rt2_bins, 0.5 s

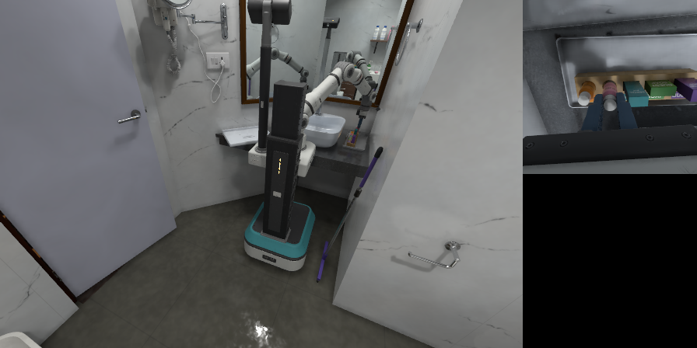R 596 -368 840, 0 3 -100, -100 2 0, 18. Base. Camera -1141 -257 1434, 77 30 -56, 38 -93 3

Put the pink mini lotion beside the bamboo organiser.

0 128 127 121 125 128 128 229 128 128 128
